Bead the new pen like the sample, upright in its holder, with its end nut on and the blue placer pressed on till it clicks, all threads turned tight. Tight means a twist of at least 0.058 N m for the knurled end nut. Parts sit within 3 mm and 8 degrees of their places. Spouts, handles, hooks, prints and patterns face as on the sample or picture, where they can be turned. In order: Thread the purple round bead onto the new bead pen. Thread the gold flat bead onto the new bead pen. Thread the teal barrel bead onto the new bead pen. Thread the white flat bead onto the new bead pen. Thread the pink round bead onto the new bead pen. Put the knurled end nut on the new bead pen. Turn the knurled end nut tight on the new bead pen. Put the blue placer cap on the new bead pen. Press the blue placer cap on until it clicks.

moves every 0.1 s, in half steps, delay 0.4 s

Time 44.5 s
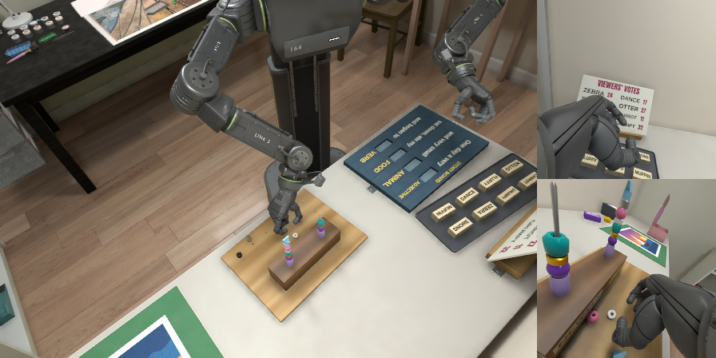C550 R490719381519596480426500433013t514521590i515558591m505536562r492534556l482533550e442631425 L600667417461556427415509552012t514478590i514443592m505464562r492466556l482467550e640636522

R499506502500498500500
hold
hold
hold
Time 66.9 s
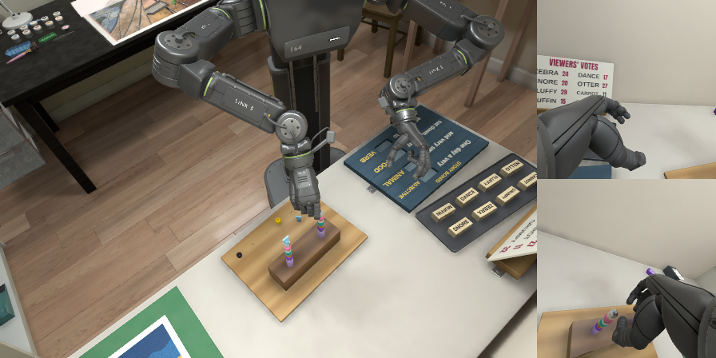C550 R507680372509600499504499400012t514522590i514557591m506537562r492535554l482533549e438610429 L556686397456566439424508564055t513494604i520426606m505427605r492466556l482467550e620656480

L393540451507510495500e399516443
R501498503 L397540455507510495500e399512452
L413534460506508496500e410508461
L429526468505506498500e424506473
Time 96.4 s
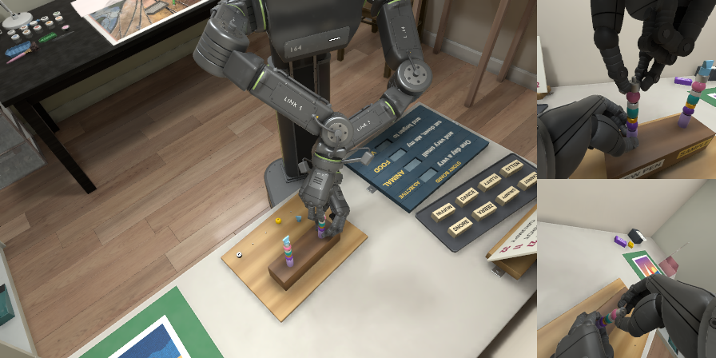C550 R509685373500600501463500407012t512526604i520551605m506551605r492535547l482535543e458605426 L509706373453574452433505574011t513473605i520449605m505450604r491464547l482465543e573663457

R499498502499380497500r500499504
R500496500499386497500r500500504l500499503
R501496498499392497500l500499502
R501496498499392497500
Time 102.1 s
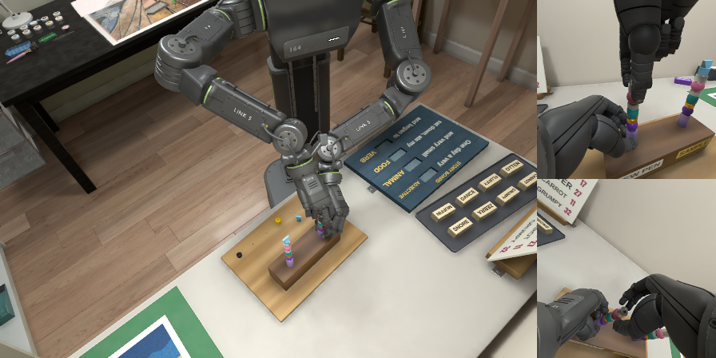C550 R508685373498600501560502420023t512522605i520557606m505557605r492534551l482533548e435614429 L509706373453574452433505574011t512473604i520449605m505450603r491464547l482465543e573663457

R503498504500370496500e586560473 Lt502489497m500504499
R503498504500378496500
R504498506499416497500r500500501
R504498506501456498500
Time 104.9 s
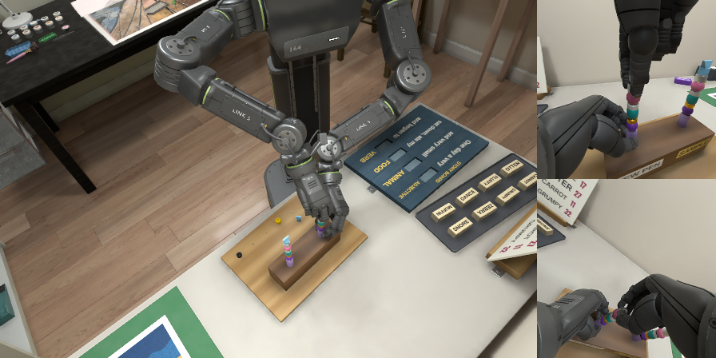C550 R508685373500600501529501404006t512530604i520549605m504549604r492534548l482534544e440613427 L509706373453574452433505574011t512473604i520449605m505450604r491464547l482465543e573663457

R503496504499590502500t501515494i499491497r499501499e611472504
Rt502516494
Rm500493497
R500496504502504501500
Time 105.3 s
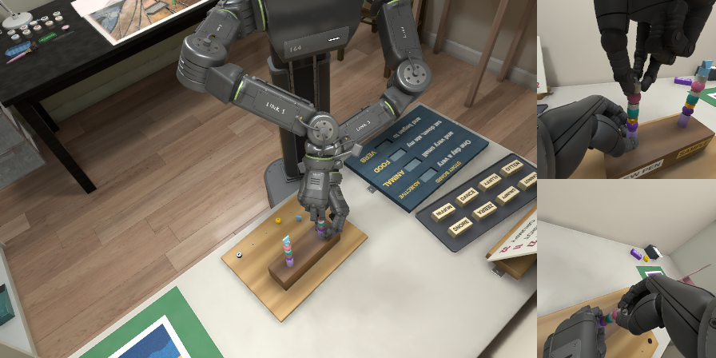C550 R509685373501600500454501411006t512530604i520549605m504549604r492535547l482535543e459609425 L509706373453574452433505574011t513473604i520449605m505450604r491464547l482465543e573663457

hold
hold
Rt502511497i498494498m500495498 Lt502489497i499506498m499504498
R501498503500492500500t500504499i499498499m500498499 Lt501491498m499503499
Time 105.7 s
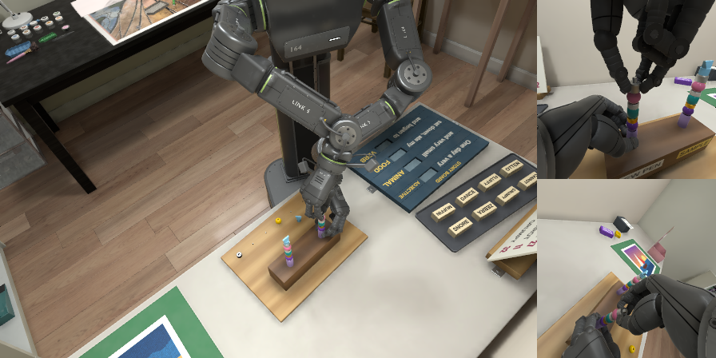C550 R509685373500600500430500429006t512530604i521548605m504549604r491536547l482535543e467607426 L509706373453574452433505574011t513473604i520449605m505450604r491464547l482465543e573663457

R499498502500456500500t500499500i500501500m500501500 Li499505499
R499498502500414500500i500501500
R498498504501384498500t500499500i500502500m500502500e390508503 Lm500502499
R499498506501372498500t500498500i500502500m500503500e369536504
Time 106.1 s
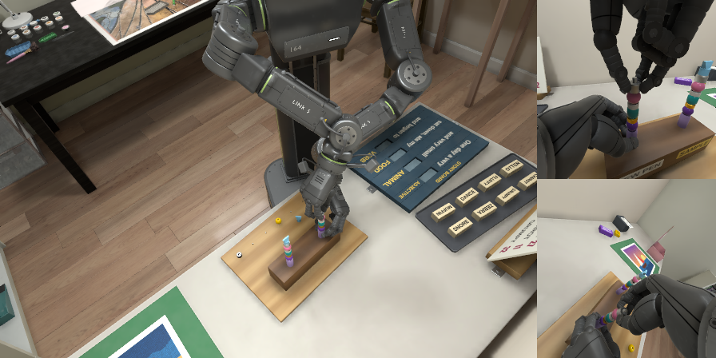C550 R509685373500600500431500428007t512529604i520549605m504549604r491536547l482535543e467607426 L509706373453574452433505574011t513473604i520449605m505450604r491464547l482465543e573663457

R498498504501370498500t500495500i500506500m500506500r500499501l500499501
R496498503498370499500t500495500i500506500l500500502
R498498504498376499500t501496500i499504500m501504501r500498505l500499503
R498498504499382497500m501501501r500499504l501498504
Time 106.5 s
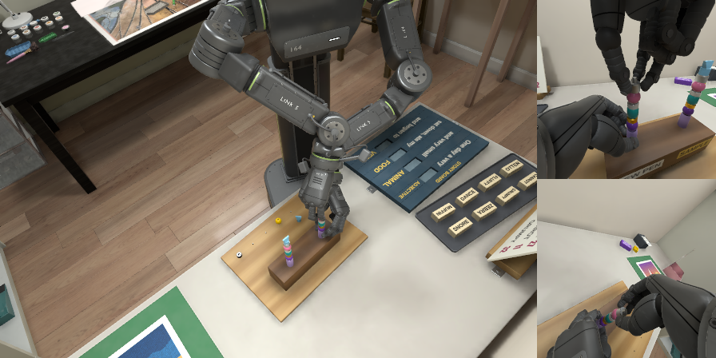C550 R509685373500600501472501404011t512528604i521551605m504551604r491536547l482535543e451607426 L509706373453574452433505574011t513473605i520449606m504450604r491464547l482465543e573663457

R500498500499388497500l501498504
R499498497499394497500t500499500r500500502l500500502
R501498498499394497500l500500501
R500498500499386497500m500501500r500500502l500500501
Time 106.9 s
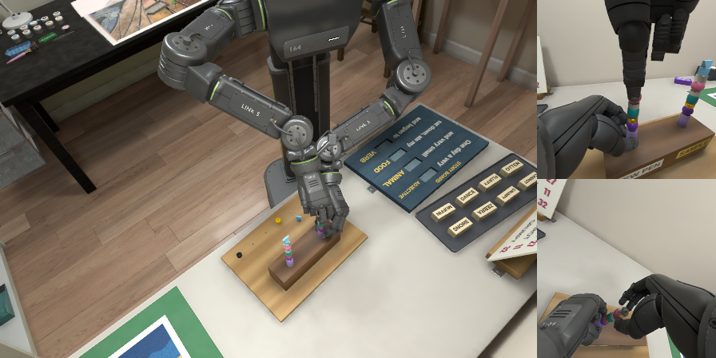C550 R508685373499600501546502411021t512523604i520557605m505557605r491534550l481534545e437611429 L509706373453574452433505574011t513473605i520449606m504450604r491464547l482465543e573663457

R502498501499376497500e551574478
R504498502500368496500r500500502l501500501
R505496504500376496500l501500501
R505496507500414496500
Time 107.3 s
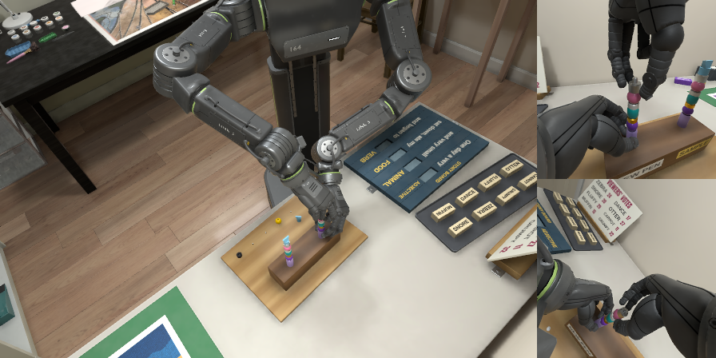C550 R508685373498600501590502456022t512522604i520557605m505556605r491534553l481533548e434622428 L509706373453574452433505574011t513473605i520449606m504450604r491464547l482465543e573663457

Rr500500501
hold
hold
hold
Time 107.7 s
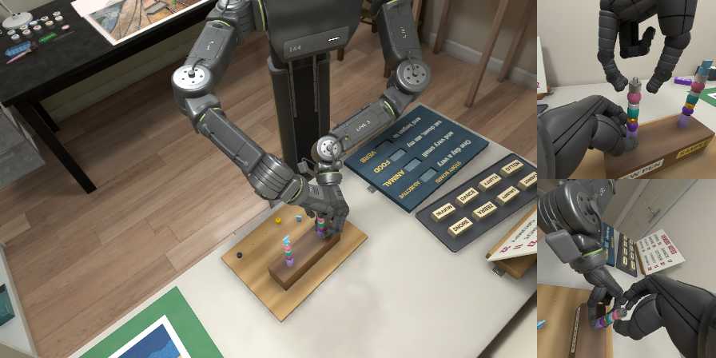C550 R508685372500600500596500528023t512522604i520557605m505557605r491534555l482533550e448631424 L509706373453574452433505574011t513473605i520449606m504450604r491464547l482465543e573663457

R501500498t500503500i500496500m500496500
R502500496t500504500i500495500m500495500
R501500498499502502500t500504500i500495500m500495500
R502500501t500504500i500494500m500494500 Lt500491497i500506497
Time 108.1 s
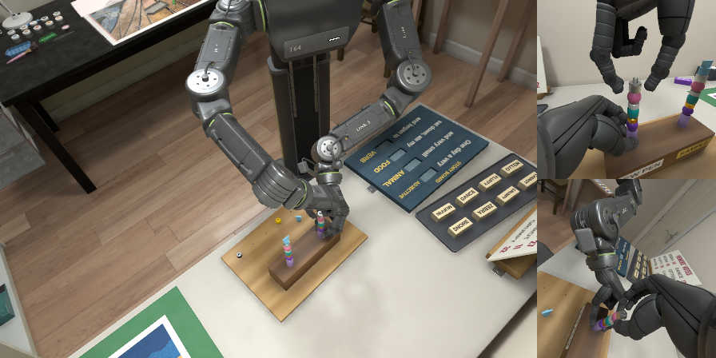C550 R508684373501600500592499538023t512522604i520557605m505557605r491534555l482533550e450631424 L509706373453574452433505574011t513473605i520449606m504450604r491464547l482465543e573663457

Rt500504500i500494500m500495500
R501498503500510500500m500495500
R501498503500546500500i500498499m500498499e455490505
R500498504500586500500t501509497i499495498m500497498r500500499l500500499
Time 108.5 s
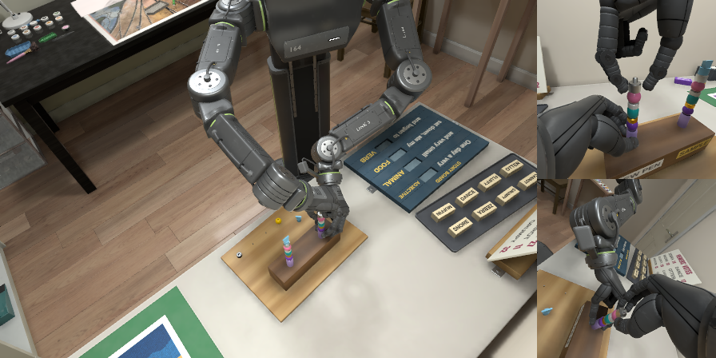C550 R508685372500600500593500538014t513526604i520552606m505552605r491534555l482533550e451632424 L509706373453574452433505574011t513473605i520449606m504450604r491464547l482465543e573663457

R499498506500616500500t502516494i498492497m499494496r500500497l500500498e405456523 Le496500498
R499498506498626499500t503520492i498490496m499492496
R502496505499620497500t503518493l501500498
R504496506499610497500t503518493i498489496m500491496r500500498l501501498
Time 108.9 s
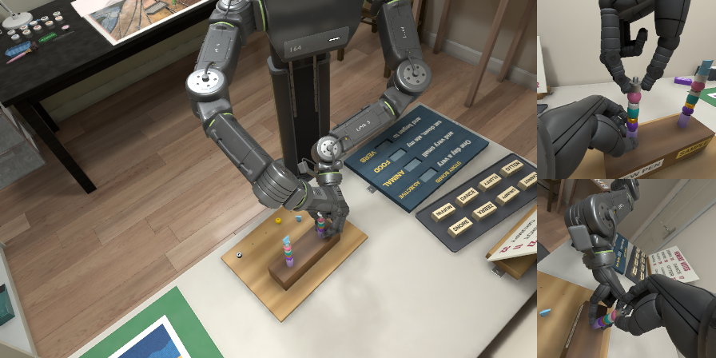C550 R509685371499600500597501524009t512527605i520549606m505548605r491534555l482533550e444630425 L509706373453574452433505574011t513473604i521449605m505450604r491464547l482465543e573663457

R503496508499604497500i497489496r500500498e513428504
R503498508501604498500t504518493r500500498l500500498e518462500
R503496504499608497500
R504496502498616499500r500500498l500500498 Lt502490497
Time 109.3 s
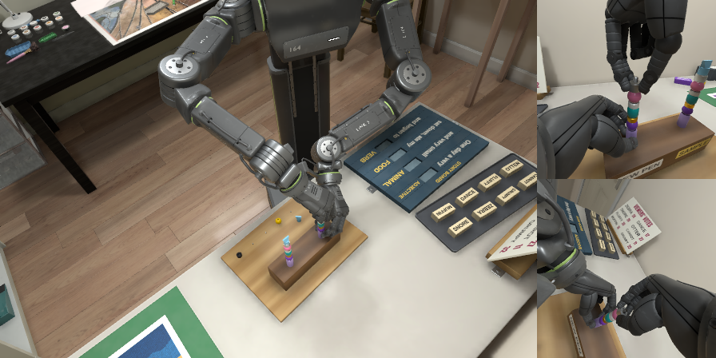C550 R508685372499600500585501447005t512530604i521548605m505547605r491534552l482533547e434618428 L509706373453574452433505574011t512473604i521449605m505450604r491464547l482465543e573663457

R504496500496624500500 Lt503489497i498506498m500504499
R504496500497630501500e590494479 Lt503493499i498505499m500502500
R504496502497632501500r500501498l500501499e607494480 Lt502492498m500503499
R503498504499632502500e626482487 Lt502493498m500502499
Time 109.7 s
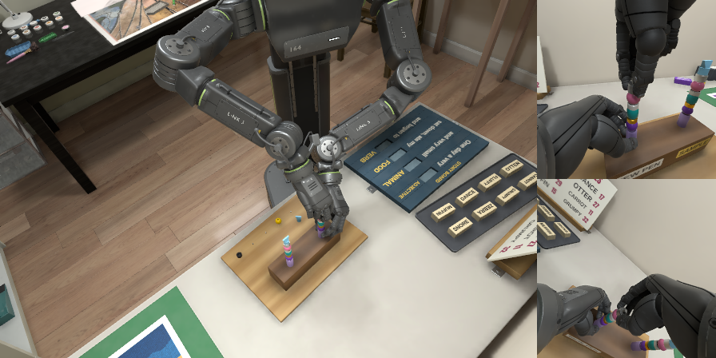C550 R508685373500600501538501407005t512529604i520548605m505547605r492534550l482533545e438612428 L509706373453574452433505574011t511473604i521449605m505450604r491464547l482465543e573663457

R503498504499626502500e634476498
R503496504499590502500 Lt502492498
Re560490504
hold
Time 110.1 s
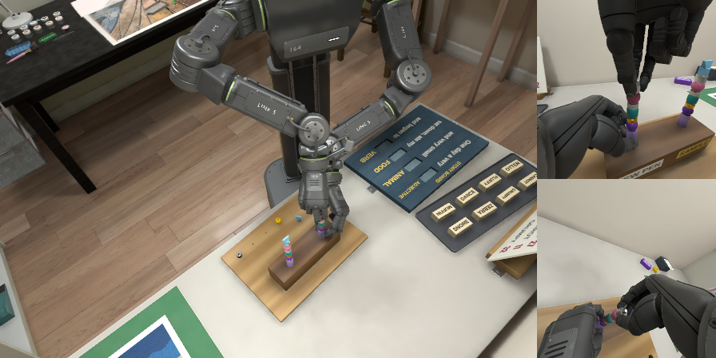C550 R509685372501600500463501407005t512529604i520548605m505547605r492535548l482534544e454611425 L509706373453574452433505574011t512473604i520449605m505450604r491464547l482465543e573663457

Rt503513496i498492497m500495498r500501499l500501499
hold
Rt503510497i499494498m500496499r500501500 Lt501490497i499506498
Rt501504499i500498499m500499499r500500501l500499501 Lt502484495i499509497m500505498
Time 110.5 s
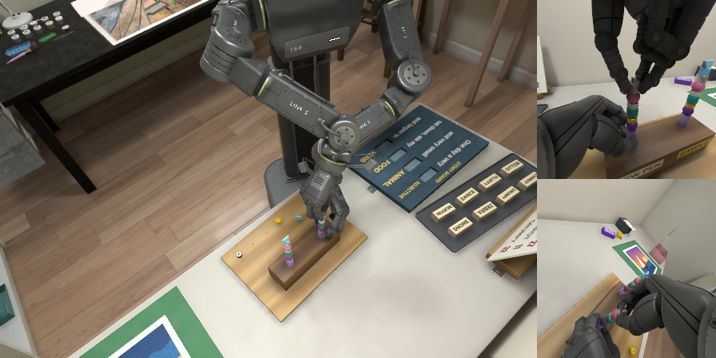C550 R509685372500600500430500428005t512529604i520548605m505547605r492535547l482535543e466608425 L509706373453574452433505574011t513473604i520449605m505450604r491464547l482465543e573663457

Rt500500499i500501500m500500499r500499501e508496502 Lt502483494i498510496m500506497
Rt500499500m500501500r500499500 Li498511496m500507497
R501498503500492500500t500499500i500502500m500502500
R501498503500456500500t500498500i500502500m500503500
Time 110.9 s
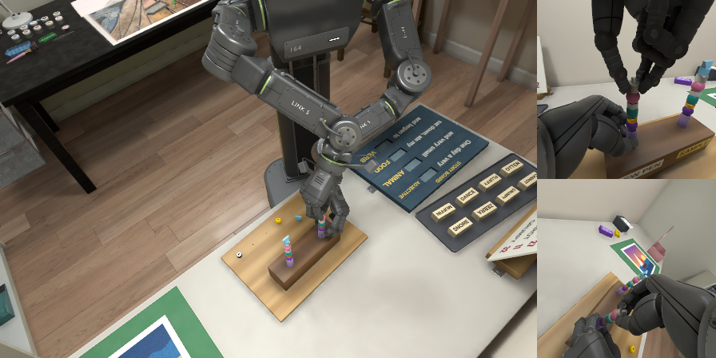C550 R509685372500600500430500429007t512528604i520549606m506548605r492536547l481535543e467608425 L509706373453574452433505574011t512473604i520449605m505450604r491464547l482465543e573663457

R498498504500414500500t500495500i500507500m500507500r500500501l501500501
R498498504500384500500t500494500m500507500r500498502e385516500
R498498504500372500500t500497500r500499505l501499505
R499498502501370498500e378540510
